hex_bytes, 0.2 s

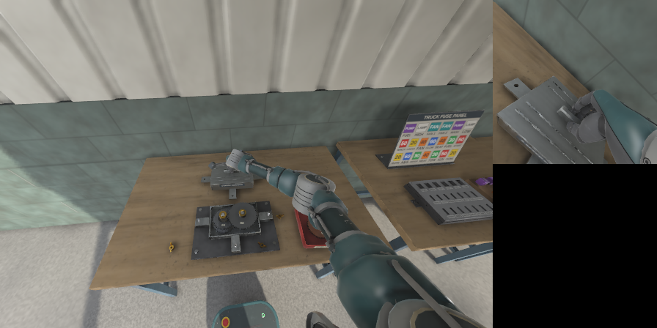R -78 668 567, 0 100 4, -23 -4 97, 7, tips 17 41 123, 23 64 125, 3 62 125, -12 59 121, -28 59 109. Base. Head -8 47. Camera 1568, 0 73 68, 100 0 0

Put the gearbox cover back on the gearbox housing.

7FB789625800800800FFF800800800800800800800800800800800800800800800800800800800800
